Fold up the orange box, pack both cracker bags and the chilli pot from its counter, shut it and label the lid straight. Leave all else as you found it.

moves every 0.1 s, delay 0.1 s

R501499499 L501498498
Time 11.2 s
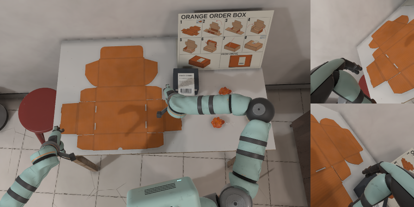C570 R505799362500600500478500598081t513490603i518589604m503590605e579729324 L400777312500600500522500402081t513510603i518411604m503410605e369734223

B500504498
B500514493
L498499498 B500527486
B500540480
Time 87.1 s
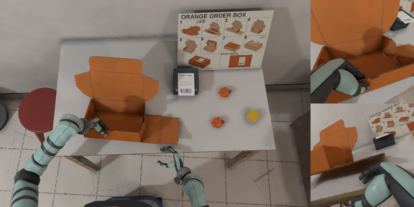C570 R496827305411537524526500597043t512512604i518567605m504568605e543805200 L437803327557570457500447415000t511465604i517457604m505453604e363790277

hold
L500499499
hold
Li499519489m499508496
R500499499
hold
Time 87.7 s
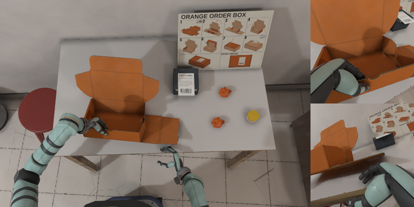C570 R496827305411538524526500597043t512511604i518567605m504568605e543805200 L437803327557570457500448415000t511465604i517457604m504453604e363790277

hold
R499499512500502500500
R497499524500504500500
R496500529500505500500
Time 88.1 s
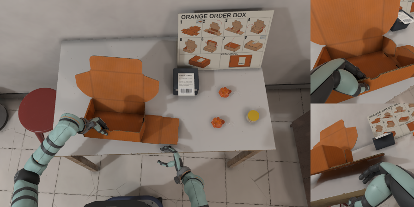C570 R496827309411537526528500596043t512511604i518567605m504568605e541807205 L437802327557570457500448415000t511465604i518457604m503453604e363790277

R496500529500505500500
R496499528500505499500
R496499527500504499500 L500500500500501500500
R498499523 L500506507503505500500
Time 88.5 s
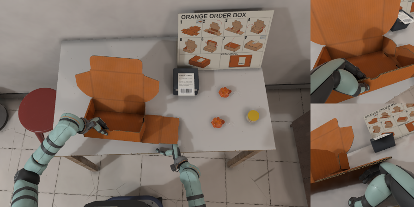C570 R494827322413538532535500594043t512511604i518567605m504568605e535812215 L437803327557570457500448415000t511465604i518457604m503453604e364790277

R500499517500501500500 L500514513506509500500
R501499509 L499519506508507500500e509515490
L499521494508504500500e504521480
L498523488508501499500
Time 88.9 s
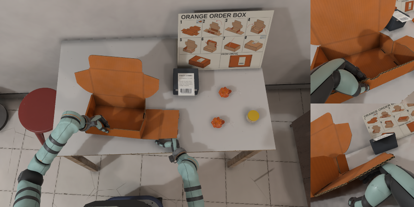C570 R494828329413538533536500593043t512511604i518567605m504568605e535813220 L437810331553574458491456411000t511465604i518457604m503452604e367796273

L498523487508500499500
L499519491505500500500
L500513496
Rt501500501 L500507499
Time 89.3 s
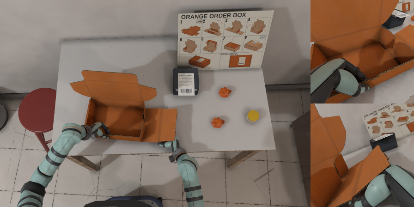C570 R494827328414538533536500593044t512511604i518567605m504568605e535813219 L437818327554577466491466407000t511466604i518457604m503452604e366802265

hold
hold
R494492501501488498500e522493515
R490487501501475496500e541483532
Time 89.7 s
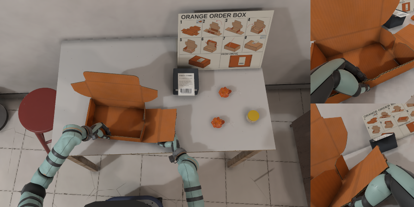C570 R494827328413538531534500594044t512511605i518567605m504568605e538812222 L437819327554577466491466406000t511466604i518458603m503452604e366802265

R494486504502469494500e542478543
R500486507504468492500e532477548
R501486509509470490500e518482546
R500486510514472489500e507486542
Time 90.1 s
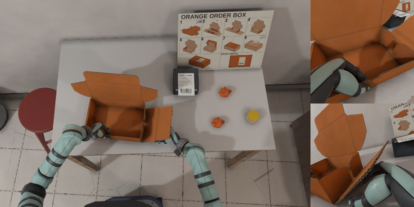C570 R492821330413549489483491598043t513511605i517566605m504568605e552803241 L437819327554577466491466407000t511466604i518458603m503453604e366802265

R499487510517473488500e500488540
R499487510519474488500i501502500
R497484510521476488500
R496480510524479487500
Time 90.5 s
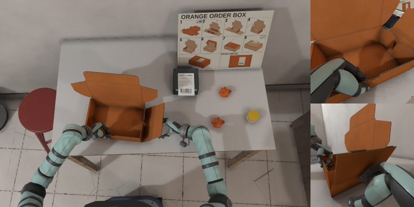C570 R493818333429566476448474582043t513511605i517566605m504568605e552798257 L437819327554577466491466407000t512466604i518458603m503453604e366802265

R496478510525480487500i501502500
R494479510525481487500
R488479510526482487500
R481479510526483487500
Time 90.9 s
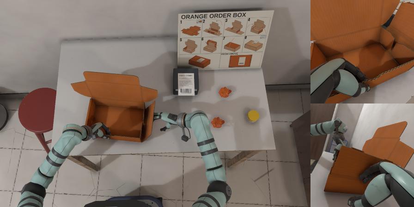C570 R491810338450586487421462549044t513511605i518568605m504567605e550792267 L437819327554577466491466407000t512466604i518458603m503453604e366802265

R476482509521485487500
R473487507517488486500i499499500
R471494505514490484500
R471500503512492481500m500502501
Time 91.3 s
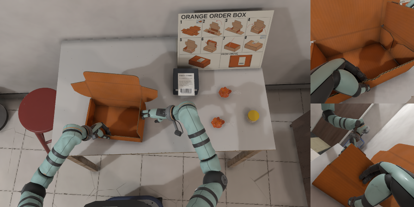C570 R482804343471596506406470519043t513511605i518568605m504566605e545788277 L437819327554577466491466407000t512466604i518458603m503453604e366802265

R474509501511496476500
R479516500509499474500i500505501e482495516
R488512500505500483500
R495504500i500506501
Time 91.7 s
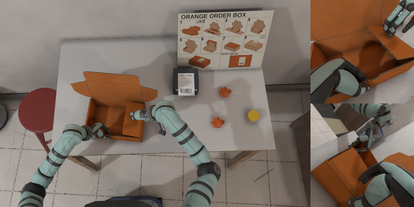C570 R473808344504598520401502511042t513511605i517564605m504568606e539785283 L437819327554577466491466407000t512466604i518458603m503452604e366802265

Ri500505500m500499500
hold
R499502499500500500500i501504499 Lt505468482i498519489m501510496
R498510499500500496500 L499504498t505467481
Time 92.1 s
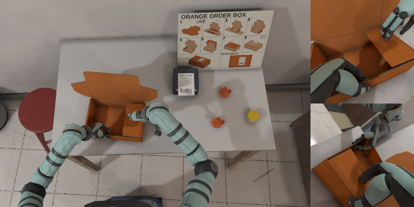C570 R472809344506598521401504511044t513511605i517568605m504567606e539786283 L437819327554577466491466407000t512466604i518458603m503453604e366802265

R497518499499500493500t500503500i501499500m500496500 L499505498
R497518499497501491500t500505500i500495501m500494500 L498506497499501500500
R499515499496501491500 L498507497t506467480i498517490m501509495
R501513499496501491500t500505500i500495500 L498508497
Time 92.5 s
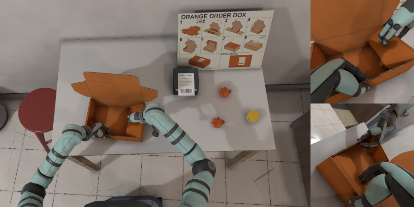C570 R472815344516597518402514511038t513514605i518566606m503563605e536785285 L436819327554577466490466406000t512466604i518458603m503453604e366802264

R501513498496501492500t500505500i500494500m500501500 L498509497
R501513498496501492500t500505500i500499500
R502511499496501492500t500505500 L498508498
R502507500497501495500t500506500
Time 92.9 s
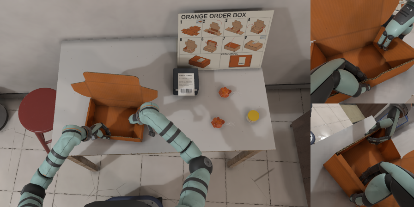C570 R473821343528595513404527511031t513520605i518563606m503563605e533784288 L436819327554577466490466406000t513466604i518458603m504453603e366802264

R502502499499500498500t500506500
R503499499t500506498i500493499m500497499
R503498500t500505498i500492498
R503497500500500501500t500505498i500492499m500496499
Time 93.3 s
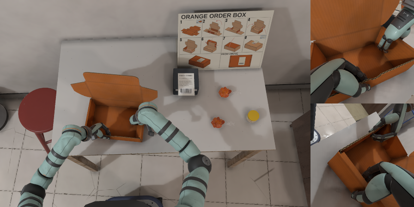C570 R474822343531594511405530511024t513526604i518563606m503563605e533784288 L436819327554577466490466406000t513466604i518458603m504453603e366802264

R504496499
R504496499500500501500
R504496500500500501500t500501500i500491499m500496500
R503495500m500495499
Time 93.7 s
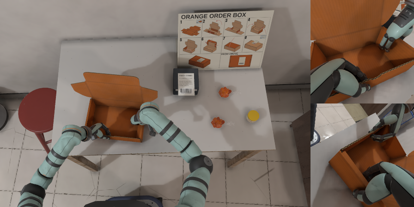C570 R475821343529595511405528510022t513529603i518564606m503563605e535784287 L436819327555577466490466406000t513466604i518458603m504453603e366802264

R503495500t500501500i500492499m500496499
R503495501m500496499
R502495501
R502495500
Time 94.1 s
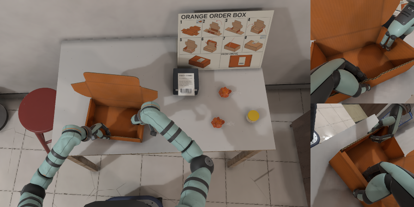C570 R475819343529595511405528510021t513530603i518564606m503563605e535783287 L436819327555577466490466406000t513466604i518458603m504453603e366802264

R502496500
hold
hold
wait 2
R502497500
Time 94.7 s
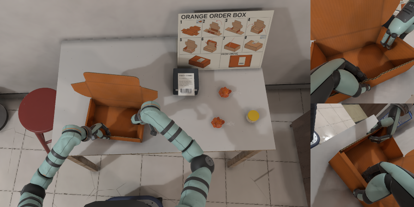C570 R476819343529595511405528510021t513530603i518564606m503563605e535783288 L436819327555577466490466406000t513466604i518458603m504453603e366802264

R502496500
R501496501
R501497501
hold
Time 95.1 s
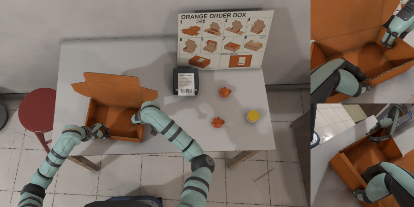C570 R476818343529595511405528510020t513530603i518563606m503562605e535782288 L436819327555577466490466406000t513466604i518458603m504453603e366802264

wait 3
R501497500
R501496500
R501496500
hold
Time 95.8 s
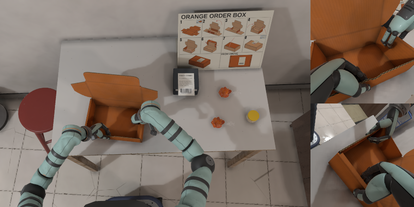C570 R476817343529595511405528510020t513530603i518563606m503562605e536782288 L436819327555577466490466406000t513466604i518458603m504453603e366802264

hold
R501498501
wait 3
R501497500
R501496500
R500496500
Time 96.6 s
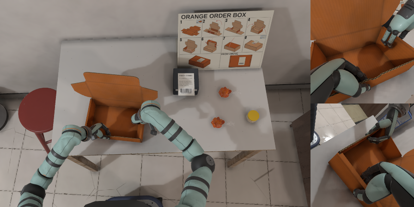C570 R476817343529595511405528510020t513530603i518563606m503562605e536781288 L436819327555577466490466406000t513466604i518458603m504453603e366802264

hold
hold
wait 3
R501497501
R501495501
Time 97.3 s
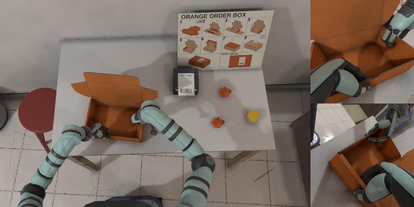C570 R476816343529595511405528510019t513530603i518562606m503561605e536781288 L436819327555577466490466406000t513466604i518458603m504453603e366802264

hold
Rt500501500i499493499m500497500
R500498500
hold
Rm500498499
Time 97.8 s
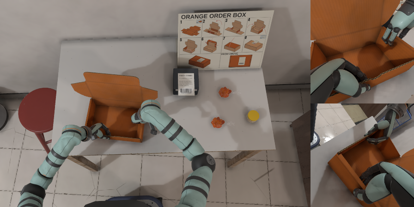C570 R476815343529595511405528510017t513530603i517560606m503560605e536781289 L436819327555577466490466406000t513466604i518458603m504453603e366802264

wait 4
R500499500 L500499500500500500500
hold
Rt500501500i500494499m500498500
Ri500494499m500498500
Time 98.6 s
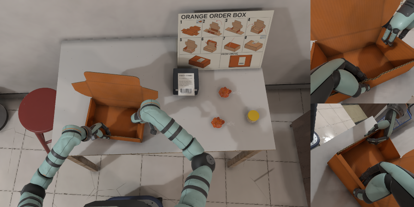C570 R476815343529595511405528510016t513530603i518559606m503558605e536781289 L436819327555577467490467406000t512466604i518458603m504453604e366802264

hold
Ri500497500m500499500
R500500499500501501500t500500499i500499500m500500499
R500502499500501502500t500499500i500501500m500501500
R500505499501501502500t500498500i500502500m500502500
R499510499501501502500t500497500i500503499m500503500
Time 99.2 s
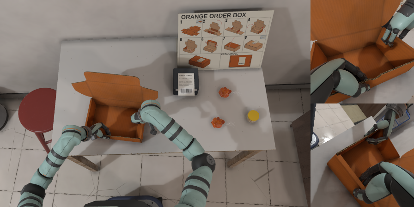C570 R475816343527596511404526511018t513530603i518560606m503559605e536782288 L436819327555577467490467406000t512466604i518458603m504452604e366802264

R498515499500500503500t500497500i500503500m500503500
R498518499500500503500t500497500i500503500m500504500
R498518499500500503500
R498514499i500501500m500502500
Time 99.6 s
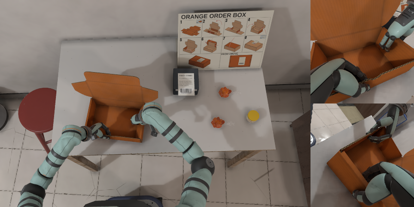C570 R474823343523597511403522512026t513526603i518565606m503564605e535786285 L436819327555577467490467406000t512466604i518458603m504452604e366802264

R499507499m500501500
R500501499501500500500
Rm500499500
hold
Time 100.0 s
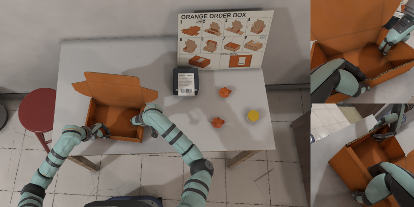C570 R474825343522597511403521512028t513525603i518566606m503565605e535787284 L436819327555577467490467406000t512466604i518458603m504452604e366802264

Rt500496501i500499499m500500501
Rt500503500i500494499m501499500 L499502499498501500500
L499504498497501501500
R501499499500500499500i500496500 L500506498497501501500
R502499499m500499500 L500508498497502501500
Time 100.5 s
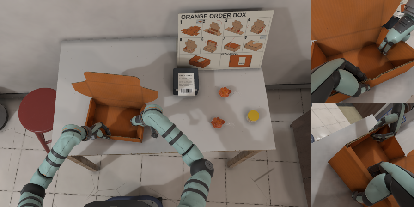C570 R474825343522597511403521512026t513526604i518564605m504564605e535787284 L436819327554577466489466407000t512466604i518458603m504452603e366802265

R502499500500500499500i500495500m500498500 L499509497
R502499500500500498500i500494499
R502498500
R502498500
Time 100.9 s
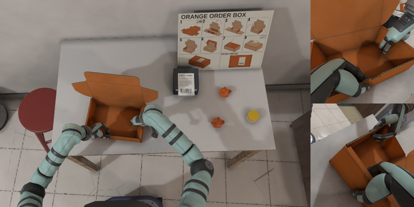C570 R475825343524597511403522512026t513527604i518565605m504565605e535787284 L436819327554576465488465407000t513466604i518458603m504452603e366802265

R503497500500500499500m500497499
hold
R503496500500500499500
R503496500
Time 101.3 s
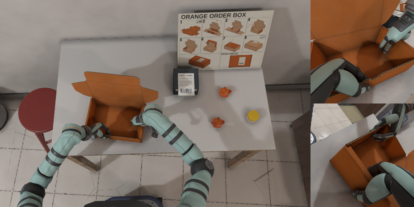C570 R475825342524596511403523512026t513528603i518566605m504565605e536786285 L436819327554576465488466407000t513466604i518458603m504452603e366802265

R503496500500501498500
R503496500
R503496500
R503496500500500499500
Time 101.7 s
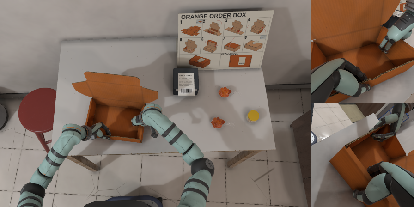C570 R476824342526596511404524512026t513528603i518566605m504566605e536786285 L436819327554576465488465407000t513466604i518458603m504452603e366802265

R502496500
R502497501500500499500
hold
hold
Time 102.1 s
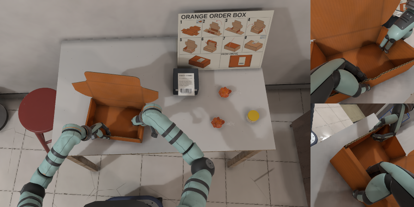C570 R476823342527596511404525512026t513528603i518566605m504566605e536785285 L436819327554576465488465407000t513466604i518458603m504452603e366802265

R502498500m500497500
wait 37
R501500500500500502500
R500501500501500505500t500496500i500494499
R500502500501500506500t500491501i500496500
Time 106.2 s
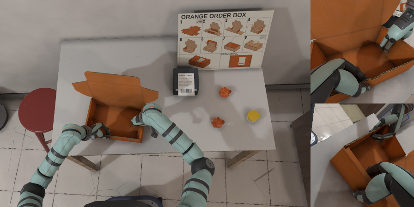C570 R475823342524596511403523512025t513528603i518565605m504565605e536786284 L436819327554576465488465407000t513466604i518458603m504452603e366802265

R499503500501501506500t500489501
R499503500501501506500
R498503500501500505500m500499500
R499501500500500503500
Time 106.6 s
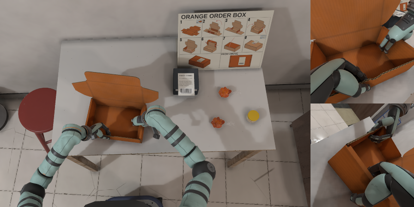C570 R475825342515598512402514513033t513517604i518563605m504563605e537789281 L436819327554576465488465407000t513466604i518458603m504453603e366802265

hold
hold
Rt500503500m500497500
R500500500t500505500i499500500m500495500
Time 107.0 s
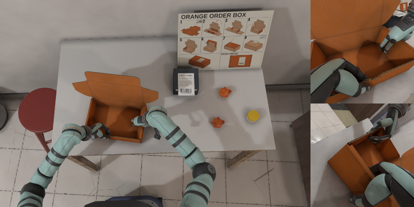C570 R475825342514598512402512513032t513517604i518563605m504562605e537789281 L436819327554576465488465407000t513466604i518458603m504453603e366802265

Ri499500500m499500500
Rt500504500i500501500m500501500
Rt500504500i501500500
Rt500504500
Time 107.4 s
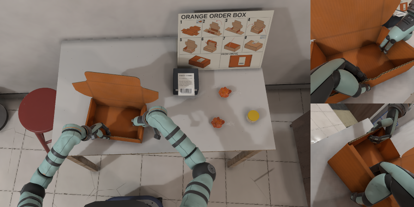C570 R475825342514598512402512513029t513522604i518564605m504563605e537789281 L436819327554576465488465407000t513466604i518458603m504453603e366802265

Rt500504500
hold
Rt500503500
Rt499503500
Rt499503500
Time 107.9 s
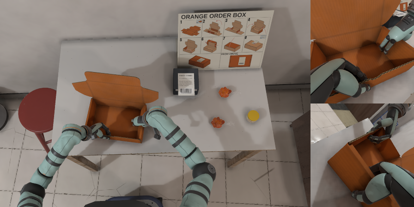C570 R475825342514598512402512513024t513526605i518564605m504563605e537789281 L436819327554576465488465407000t513466604i518458603m504453603e366802265

Rt500504498i499496499m500498499
Rt502517493i499487497m500493498
Rt504528486i499479494m500489496
Rt504531484i499477493m500488496
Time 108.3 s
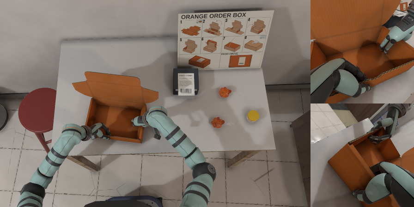C570 R475826342514598512402512513018t513529603i517560605m504560604e537789281 L436819327554576465488465407000t513466604i518458603m504453603e366802265

hold
Rt504529484m500493498
R497498500t504528485i500487496m500496500 L500508498
R498498499m500495500
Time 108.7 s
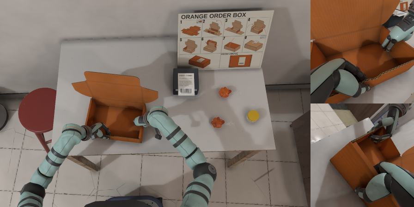C570 R476826342514598512402512513004t513535602i516551603m504552602e538789281 L436819327554576464488465407000t512467604i518459603m504453603e366802265

R499498499t504527485m500495499
R499499499i500486495m500494498
R500499499i500486494m500494497
hold
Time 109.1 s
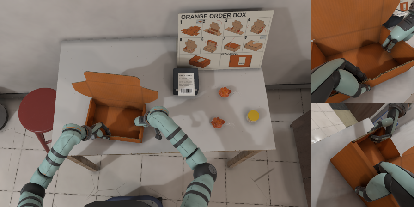C570 R476826342514598512402512513004t513536602i517552604m503553603e538789281 L436819327554576464488465407000t512467604i518459603m504453603e366802265

Rt504528484i500483493m501491496
hold
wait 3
R500503500 L500506497
R500506500500500499500t504527484m500490496 L500505497498501501500
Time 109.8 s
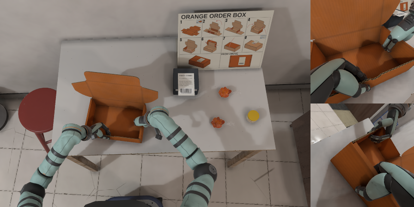C570 R476826342513598512402512513004t513536603i516552604m504553603e538789280 L436819327554576464488465407000t512466604i518458603m504453603e366802265

R500508499500500498500 L500504497
R500510499 L501503497498501501500
Rt505528483i501482493m500492498
R501509500
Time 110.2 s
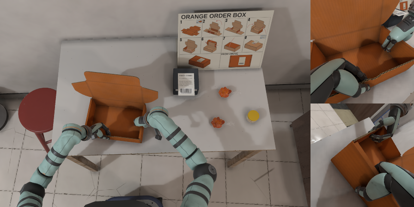C570 R476826342514598513402513513003t512536603i516551603m504552602e538789280 L436819327553577464488465407000t512466604i518458603m504452603e366801265

hold
hold
R501508500t502516493i501491497m500496499 L500502498t503482493i498509496m500505498
R500507499t499500500i500499500m500499500 L500501498t500501500i500501500m500501500
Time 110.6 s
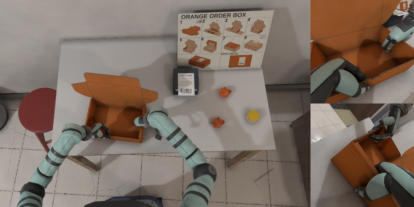C570 R476826342514598513402512513004t512536603i516551604m504552603e538789280 L436819327553577464488465407000t512466604i518457603m504452604e366801265

R500506499t500499500i500501500m500501500 L500500498i501499500m500499500
R500504499t500499500i499502500m500502500 L499499497t500501500i501499500m500498500
R500499499t501499499i499502500m500503500 L499496497t500501500i500498500m500497500
R500497498t500499499i500503500m500503500 L499493497t500502500i500498500m500497500
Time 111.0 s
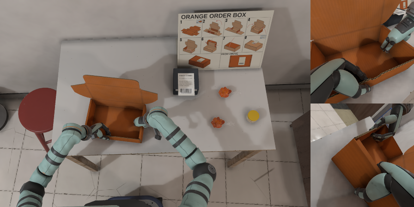C570 R476828342515598512402513513009t512533603i516554604m503554603e538790280 L436819326553576463488463408003t512468604i518455604m504450604e365801265

R499496498t501486500i500511501m500510501 L499481499t500511500i500490501m500491501
R499494499t501481501i501515501m500511502 L499470500500501500500t501516500i500483501m500485501
R500485500t501485501i502511501 L497467502501504501500
R500476499t500492501i502503501m500503501e501492507 L492470504503509502500m499493501e495484516
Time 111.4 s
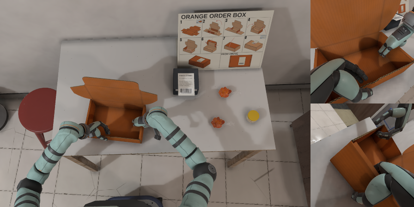C570 R475825342515598512402513513036t513517604i516567605m503564605e539788281 L435808327551577462486464408030t512482604i518440605m504437605e363796271

R499471499i501498500m500499500e501490508 L483477507508520503500m499499500e494485514
R500470499i500496500 L475484511512529505500i499498500e492483513
R504471498498501504500m500499500 L471487512513533506500m500501500e493482514
R509473498496502509500 L471488512513535507500e496483514
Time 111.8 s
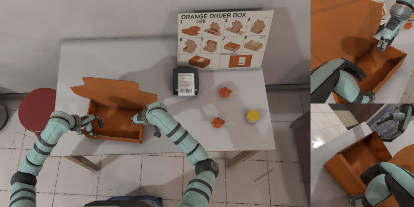C570 R476812342513599511402511514037t513515604i517564605m503564605e541783284 L425801331530586459452476415036t513485604i518437605m503436605e359789276

R513479497496502510500 L475491513515534506500e501487512
R514485497497502509500 L480496515516534503500e505492510
R509491498 L485502516516534501500e511497509
L488507517517534500500e515500508
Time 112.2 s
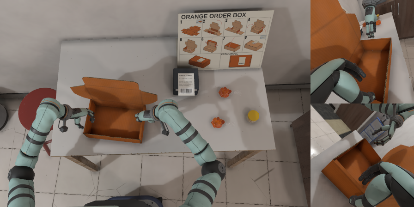C570 R480805341501600507401500516037t513515604i517564605m503564605e546782282 L415800338506596471416489446036t513485604i517436605m503436605e361785281

L489509518518533500500e516499508
L489509517518533500500e515497509
L489509517518534499500e514495510
L490508516517531499500e513494510
